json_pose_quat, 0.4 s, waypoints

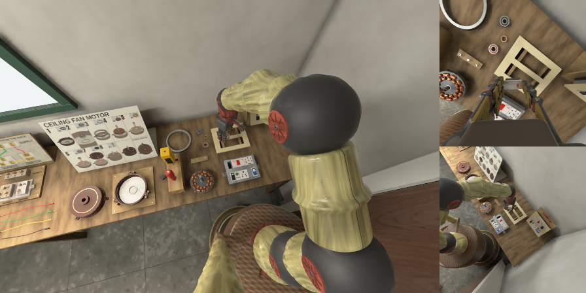R 436 331 135, 0 0 -100, 95 -31 1, 43. Camera 33 217 908, 39 14 -91, 35 -94 0
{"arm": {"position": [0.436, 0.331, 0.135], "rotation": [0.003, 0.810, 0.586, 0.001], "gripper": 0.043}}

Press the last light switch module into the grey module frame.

{"arm": {"position": [0.363, 0.288, 0.130], "rotation": [0.004, 0.614, 0.789, -0.003], "gripper": 0.034}}
